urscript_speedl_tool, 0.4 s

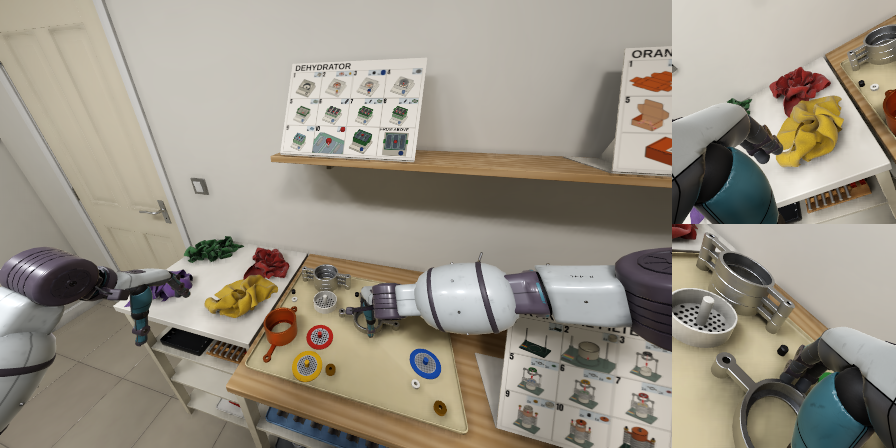R 113 654 542, 0 100 6, -1 -6 100, 96, tips 21 1 153, 34 116 155, 9 117 154. L -443 472 404, 0 100 0, -7 0 -100, 119, tips 21 14 152, 30 -130 154, 6 -130 154. Base. Camera 684, 0 47 88, 100 0 0

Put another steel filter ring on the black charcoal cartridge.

speedl(in_tool([-0.111, 0.009, -0.114, 0.00, 0.00, 0.00]), a=5) # right
rq_move(82) # right
set_thumb([0.000, 0.000, 0.000]) # right
set_index([0.000, 0.000, 0.000]) # right
set_middle([0.000, 0.000, 0.000]) # right
speedl(in_tool([0.000, 0.000, 0.000, 0.00, 0.00, 0.00]), a=5) # left
rq_move(0) # left
set_thumb([0.000, 0.000, 0.000]) # left
set_index([0.000, 0.000, 0.000]) # left
set_middle([0.000, 0.000, 0.000]) # left
set_base([0.000, 0.000, 0.000])
